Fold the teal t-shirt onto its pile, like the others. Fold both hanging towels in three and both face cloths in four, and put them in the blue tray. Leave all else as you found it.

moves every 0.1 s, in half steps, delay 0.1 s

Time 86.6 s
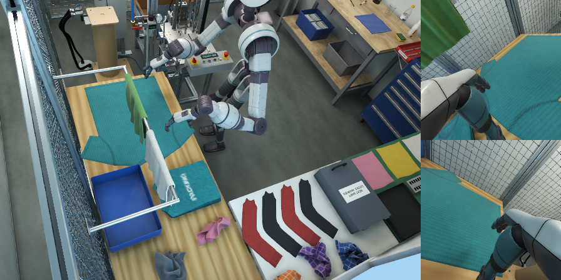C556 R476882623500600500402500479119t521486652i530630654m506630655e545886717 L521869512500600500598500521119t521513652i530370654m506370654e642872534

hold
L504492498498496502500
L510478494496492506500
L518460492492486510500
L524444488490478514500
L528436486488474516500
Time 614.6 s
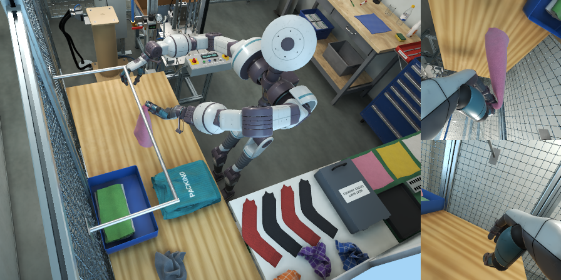C556 R440865584484591462416468457038t522530653i530588654m506588654e567834674 L475808498405479523509411454000t519449652i532436655m505443653e582713417

R512496470468506486500t500501500
R512496468470504486500t500506499i500496500m500498500
R512494468470504486500t500498500i500501500m500501500
R514498468468504484500i500500501m500499501
R514496466468504484500
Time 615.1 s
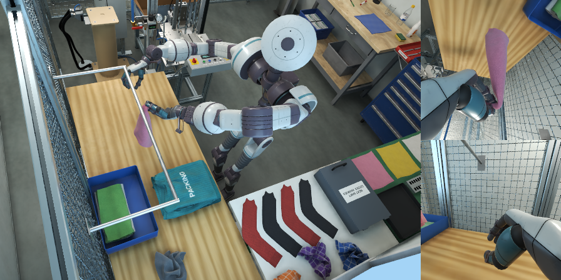C556 R444864575494579439410470470030t522535652i530584654m506587654e569843669 L475808498405479523509411454000t519449652i532436655m505443653e582713417

R512496466470506486500t500497501m500499500
R514498466470506486500
R516500462468504484500
R517500456468504484500i500500499
R519500454470504486500
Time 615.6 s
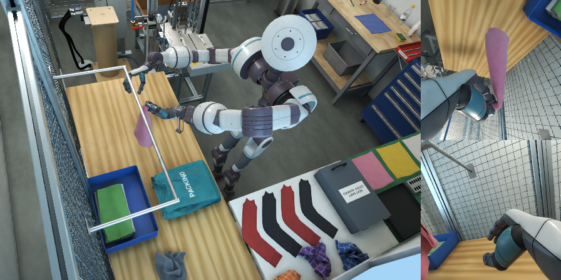C556 R448862564501559419404477482035t521530653i530585655m506586654e573853662 L475808498405479523509411454000t519449652i532436655m505443653e582714417

R521500452470506486500
R521500452468506486500
R521500450468504484500
R521502450470504484500
R521502448470504486500
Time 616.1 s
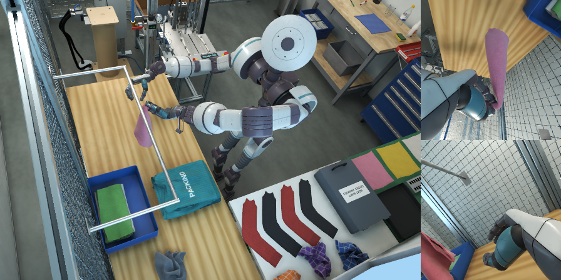C556 R453861551504534406401487491035t521530653i530585654m506586654e579865651 L475808498405479523509411454000t519449652i532436655m505443653e582714417

R523504448468506486500
R523502448470506486500
R519502456476504488500
R512500468482502492500
R508502482490500494500
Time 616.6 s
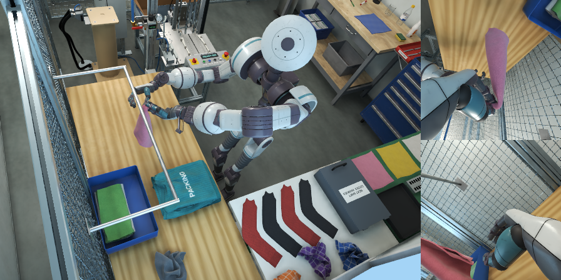C556 R458860538502509400400497498035t521530653i530585654m506586654e586875639 L475808498405479523509411454000t519449652i532436655m505443653e582713417

hold
hold
hold
hold
hold
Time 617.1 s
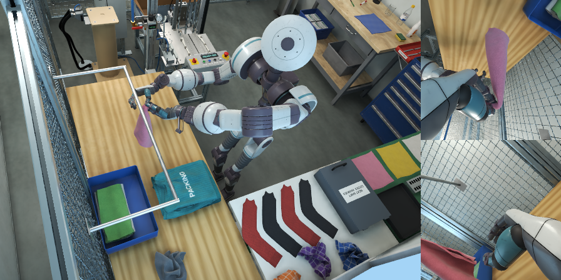C556 R459861536502506400400499498035t521530653i530585654m506586654e587876637 L475808498405479523509411454000t519449652i532436655m505443653e582714417

hold
hold
R504504490498506502500t500503500i500499500m500498500
R510510478494512504500i501500500m500499500
R516516464490518504500t501509498i500496499m500498499
R521518454488522504500t500501500i500498500m500499500
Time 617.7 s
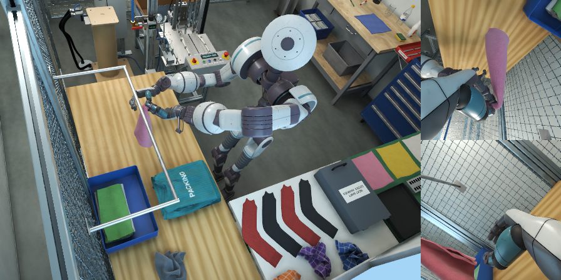C556 R460862534496504400400498504032t522533653i530585654m506585654e590878634 L475808498405479523509411454000t519449652i532436655m505443653e582714417

R523518450486526506500t500504499m500499500
R521516450486528508500t499496501i500502501m500500501
R517516448488524506500i500500501
R515514448490520504500m500499500
R511510456492516504500t500499500i500499500m500499500
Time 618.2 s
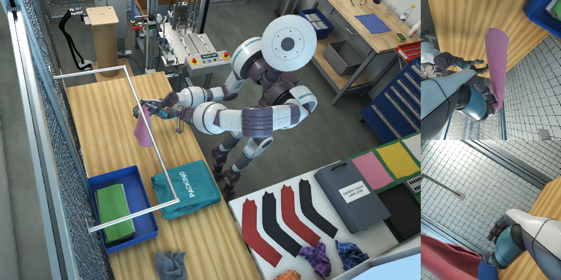C556 R464866521475492404404494526030t521533653i530584655m506584655e604888614 L475808498405479523509411454000t519449652i532436655m505443653e582714417

R508508470494514502500
R504504484
R502502494498502500500
hold
hold
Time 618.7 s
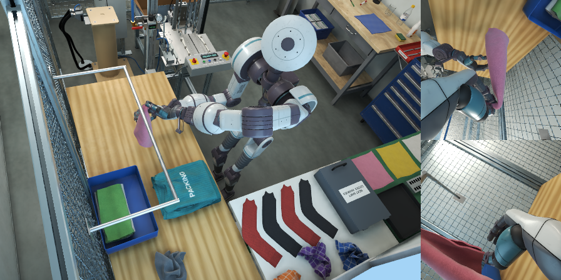C556 R465867515467488406406494534030t521533653i530583655m506583655e609891604 L475808498405479523509411454000t519449652i532436655m505443653e582713417

hold
hold
R498500496
R498500490
R496500484
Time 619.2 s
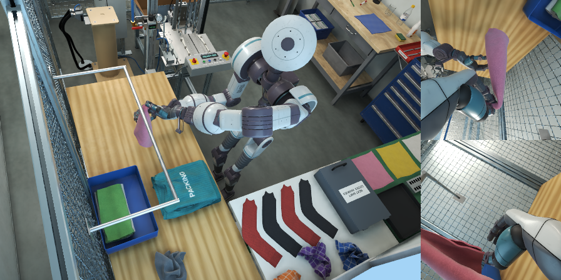C556 R465867515467488406406494534030t521533653i530583655m506583655e609891604 L475808498405479523509411454000t519449652i532436655m505443653e582714417

R494500480
R494498478
R494498478
R494500478
R496500478
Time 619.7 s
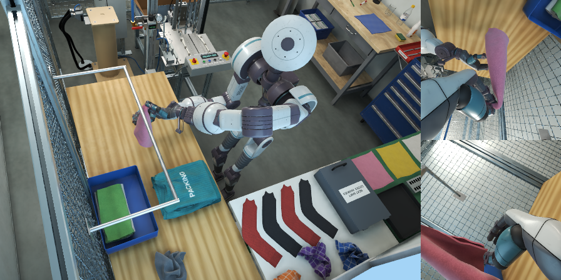C556 R464867509467488406406494534030t521533653i530583655m506583655e608892598 L475808498405479523509411454000t519449652i532436655m505443653e582713417

R496500478
R494498478
R494500482
R496500488e486498510
Re486498520
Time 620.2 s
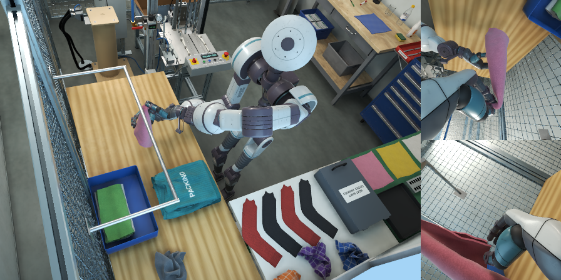C556 R462867504467488406406494534030t521533653i530583655m506583655e607893590 L475808498405479523509411454000t519449652i532436655m505443653e582713417

R500500500e494498508
Re500500498
Re498500500
Re500500500
Re500500498
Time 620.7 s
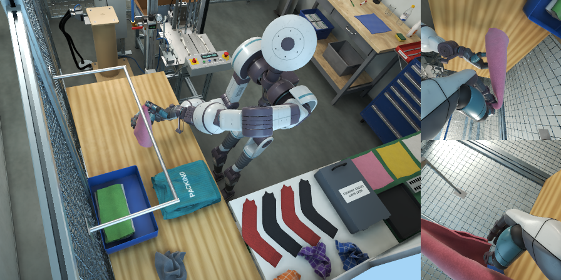C556 R462867503467488406406494533030t521533653i530583655m506583655e606892593 L475808498405479523509411454000t519449652i532436655m505443653e582713417

Re498500498
R500498502e500500498
Re500500498
Re500500498
Re500500498
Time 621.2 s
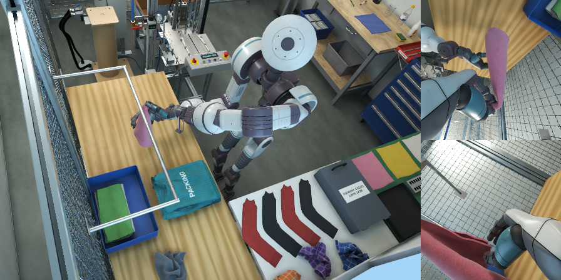C556 R462866504467488406406494534030t521533653i530583655m506583655e606892593 L475808498405479523509411455000t519449652i532436655m505443653e582713417

Re500500500
Re498500500
Re500500500
Re500500500
Ri500499500
Rt500503500i500496500m500496500
Rt500505500i500495500m500495500
